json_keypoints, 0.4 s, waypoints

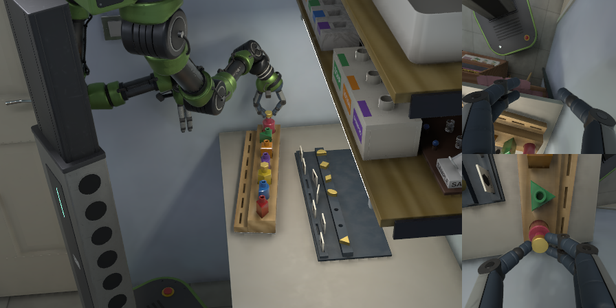R 603 74 934, -1 2 -100, -84 55 2, 18, tips 0 -18 145, 12 17 146, -12 17 146. L 334 192 939, 0 0 -100, 38 93 0, 60, tips 0 39 145, 12 -38 146, -12 -38 146. Base. Camera -474 -1446 2108, 42 69 -59, 84 -55 -5
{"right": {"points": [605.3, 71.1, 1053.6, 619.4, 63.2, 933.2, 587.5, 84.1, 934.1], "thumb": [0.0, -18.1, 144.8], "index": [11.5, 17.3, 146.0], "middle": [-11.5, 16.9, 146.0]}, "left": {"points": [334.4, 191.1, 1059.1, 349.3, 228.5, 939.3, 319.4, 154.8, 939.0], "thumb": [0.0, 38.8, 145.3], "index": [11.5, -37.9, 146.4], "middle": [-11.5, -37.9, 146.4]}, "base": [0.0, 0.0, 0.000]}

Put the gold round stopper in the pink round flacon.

{"right": {"points": [605.0, 71.0, 1040.9, 612.8, 67.1, 920.6, 593.5, 79.8, 921.2], "thumb": [0.0, -7.4, 141.4], "index": [11.5, 7.0, 142.4], "middle": [-11.5, 7.5, 142.9]}, "left": {"points": [334.7, 191.1, 1059.0, 349.7, 228.8, 939.2, 319.6, 154.7, 938.8], "thumb": [0.0, 39.6, 145.1], "index": [11.5, -38.2, 146.5], "middle": [-11.5, -38.2, 146.5]}, "base": [-0.1, 0.0, 0.000]}
